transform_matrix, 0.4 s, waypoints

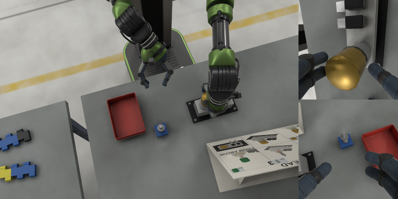R 516 -175 210, 59 -20 -79, -32 -95 0, 47, tips 0 -33 145, 12 32 147, -12 32 147. L 623 -2 138, -37 8 -93, 91 -19 -37, 57, tips 0 38 146, 12 -37 146, -12 -37 147. Base. Camera 868 -265 1044, -34 5 -94, 33 94 -6
right matrix: 0.743 -0.324 0.586 0.516 -0.256 -0.946 -0.198 -0.175 0.618 -0.003 -0.786 0.210; gripper: 0.047; thumb: 0.000 -0.033 0.145; index: 0.012 0.032 0.147; middle: -0.012 0.032 0.147
left matrix: 0.204 0.908 -0.366 0.623 0.979 -0.189 0.076 -0.002 0.000 -0.374 -0.927 0.138; gripper: 0.057; thumb: 0.000 0.038 0.146; index: 0.012 -0.037 0.146; middle: -0.012 -0.037 0.147
base: 0.000 0.000 0.000

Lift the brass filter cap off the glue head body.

right matrix: 0.743 -0.324 0.586 0.516 -0.256 -0.946 -0.199 -0.174 0.619 -0.002 -0.786 0.210; gripper: 0.048; index: 0.012 0.031 0.146; middle: -0.012 0.031 0.146
left matrix: 0.203 0.908 -0.366 0.623 0.979 -0.188 0.076 -0.002 0.000 -0.374 -0.927 0.138; gripper: 0.030; thumb: 0.000 0.017 0.141; index: 0.012 -0.021 0.144; middle: -0.012 -0.020 0.144
